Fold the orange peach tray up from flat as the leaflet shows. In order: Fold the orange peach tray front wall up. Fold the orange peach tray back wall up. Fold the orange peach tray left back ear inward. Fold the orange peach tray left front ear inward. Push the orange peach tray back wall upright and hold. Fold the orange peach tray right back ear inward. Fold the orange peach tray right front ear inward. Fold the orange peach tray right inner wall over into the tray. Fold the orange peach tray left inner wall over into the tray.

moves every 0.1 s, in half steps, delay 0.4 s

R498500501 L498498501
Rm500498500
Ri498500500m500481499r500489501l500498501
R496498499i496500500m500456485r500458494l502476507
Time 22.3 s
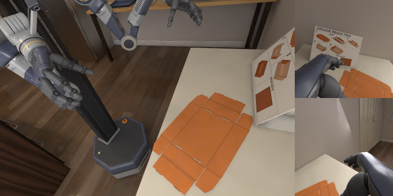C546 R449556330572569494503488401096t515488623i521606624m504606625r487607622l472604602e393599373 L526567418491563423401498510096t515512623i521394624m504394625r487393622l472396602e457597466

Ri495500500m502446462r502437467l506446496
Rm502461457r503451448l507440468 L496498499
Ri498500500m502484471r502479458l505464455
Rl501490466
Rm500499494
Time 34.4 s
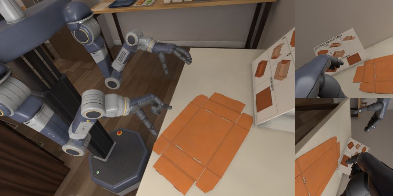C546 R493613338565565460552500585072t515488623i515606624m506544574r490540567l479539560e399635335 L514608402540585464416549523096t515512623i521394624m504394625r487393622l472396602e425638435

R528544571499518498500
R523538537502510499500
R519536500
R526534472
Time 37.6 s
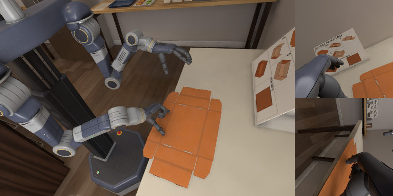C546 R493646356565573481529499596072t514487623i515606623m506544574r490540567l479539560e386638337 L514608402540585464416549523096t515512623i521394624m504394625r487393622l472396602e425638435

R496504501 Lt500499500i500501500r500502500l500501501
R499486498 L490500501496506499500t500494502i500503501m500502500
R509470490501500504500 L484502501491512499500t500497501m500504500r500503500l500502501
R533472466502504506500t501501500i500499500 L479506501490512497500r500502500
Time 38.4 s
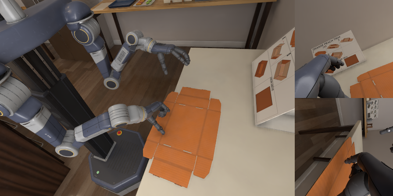C546 R495642355563575481529500596070t520489624i519605624m506544574r490540567l479539560e389637336 L512608401538583459418551525096t515508624i521397625m504397625r488396622l472398603e422638436

R566494414504510511500 L466518495491514499500t500489502i500506501m500504501r500504500l500503502
R561496420504508511500 L466522493489512498500t500502499i500498499m500501500
R555498426504508511500 L463524491489512498500t500492500i500504501m500503500r500503500l500503501
R540512444506506513500 L463524491491514499500t500506498i500500499m500503500
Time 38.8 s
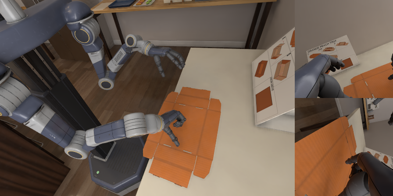C546 R510642337554581479535500594072t516488623i515605624m506544574r490540567l479539560e405632331 L507611400535578449421555529085t515501626i521403626m504399625r488400622l472400605e413638437

R524526464506502513500 L463526490491514499500t500502500m500501500r500504500l500502501
R509528484503500508500 L461530490489514499500t500488500i500507500m500505500r500503500
R499522498501500502500 L459530491489512498500t500500499i500503500r500504500l501503501
R488512508 L459530491490512497500i500502500m500505500
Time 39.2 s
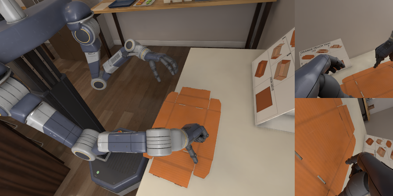C546 R523642321545587480541500591071t515488623i515605624m506544574r490540567l479539560e421622324 L499616398531573440425558532077t515495626i521405626m504402625r488404622l472404606e402637438

R480512515501500504500 L458534487491512499500t500503500i500500499m500502500
R475510521505496515500 L453542480t500490500i500506500m500503500
R470508523509492527500 L447550474498502501500t500502500i500499500m500500499
R467508526511492532500t505500501i504500501 L445554470t500496499i500502500m500502499
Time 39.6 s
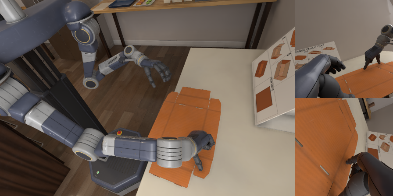C546 R525646318541590482541499591072t514488622i514606624m506544574r490540567l479539560e426617321 L490622395526568432430562535070t515494625i521410626m504408626r488408621l472407608e390633438

R465508527511492532500 L455554473t500505499i500497500m500499500
R471508520511490532500t506501500 L474548479t500503499
R480510515510492530500i504499501 L492540484
R489514510507496521500t505501500i504499501 L502532487t500502500
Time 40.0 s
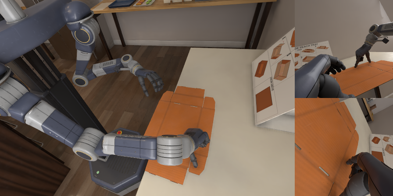C546 R520646321530595488539500592072t512488622i513606623m506544574r490540567l479539560e426617321 L480632390523566428431563536068t515494625i521411626m504410625r488409622l473407608e378627440

R491518505t507501500 L505524490
Rt505502501 L502510495
Ri503498501 L500502500
Rt504503502
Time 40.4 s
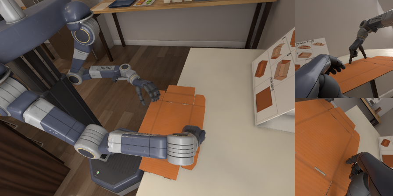C546 R515646325511599497534500594073t515487622i515607623m506544574r490540567l479539560e432610320 L475642385523566428431563536072t515497624i521409626m504409625r488409622l473407608e371622440

Rt505503501i504498501
Rt507503501 L506502498
Rt506504501 L528512490
L545522485
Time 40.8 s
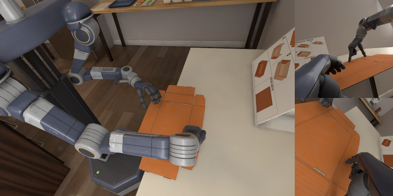C546 R515646325509600497534499594073t515486622i515606623m506544574r490540567l479539560e433609320 L476645384523566428431563536073t515497624i521409626m504409625r488409622l473407608e372623440

Rt504504501 L542516486
Rt503504501i503497501 L525502492
L508476497
Rt503505502 L500450500502500499500
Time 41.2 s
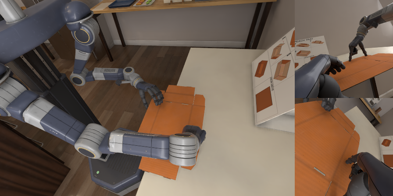C546 R515646325509600497534499594073t516487622i516607623m506544574r490540567l479539560e433609320 L479646384523566428431563536073t515497624i521409626m504409625r488409622l473407608e375625440

Ri502496502 L502428495508504504500
Rt504505502 L509416490511508509500
Rt503505502i502495502 L520410489512506511500
R492518503501498502500 L527412487510506511500
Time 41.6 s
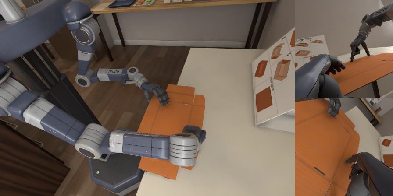C546 R515646325509600497534500594074t515487622i516607623m506544574r490540567l479539560e433609320 L485645382523566428431563536073t515497624i521409626m504409625r488409622l473407608e382629440

Rt504506501 L533416485510506509500
Ri503495501 L540422480509506508500t500499500
L547428478509506508500
Rt503507502i502493502 L545438478509504508500
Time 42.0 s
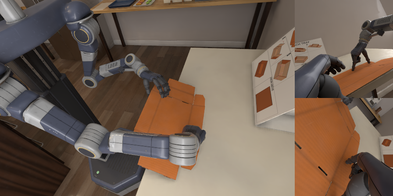C546 R515646325509600497534500594073t515487623i515606624m506544574r490540567l479539560e433609320 L488626380516572433430556544073t515498624i521409626m504409625r488409622l473407608e391633441

Ri502491503 L527464487506502504500
Ri502489504 L502496499500500500500
Ri502488504 L471532514494498496500
Ri501486504 L449562524491494492500
